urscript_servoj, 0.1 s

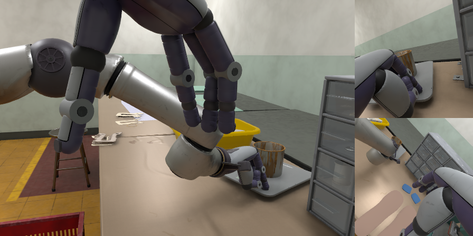R joints -37 23 111 -50 29 49, 498 0 1025, 0 0 -100, 92 39 0, 106, tips 16 -12 136, 28 115 137, 5 116 138, -18 116 134. L joints 3 70 51 59 -32 -44, 821 319 778, 59 2 -81, -61 -64 -46, 0, tips 24 -49 88, 22 -52 137, 5 -36 99, -11 -31 88. Camera 470 -228 1083, 23 95 -22, 97 -23 2
servoj([-0.6448, 0.4007, 1.9342, -0.8752, 0.5143, 0.8564]) # right
rq_move(0) # right
set_thumb([0.016, -0.012, 0.136]) # right
set_index([0.028, 0.115, 0.137]) # right
set_middle([0.005, 0.116, 0.138]) # right
set_ring([-0.018, 0.116, 0.134]) # right
servoj([0.0588, 1.2268, 0.8869, 1.0299, -0.5569, -0.7612]) # left
rq_move(255) # left
set_thumb([0.024, -0.049, 0.088]) # left
set_index([0.022, -0.052, 0.137]) # left
set_middle([0.005, -0.036, 0.099]) # left
set_ring([-0.011, -0.031, 0.088]) # left

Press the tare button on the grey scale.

servoj([0.0589, 1.2262, 0.8865, 1.0333, -0.5558, -0.7648]) # left
set_thumb([0.024, -0.049, 0.089]) # left
set_index([0.023, -0.052, 0.137]) # left
set_ring([-0.011, -0.030, 0.089]) # left
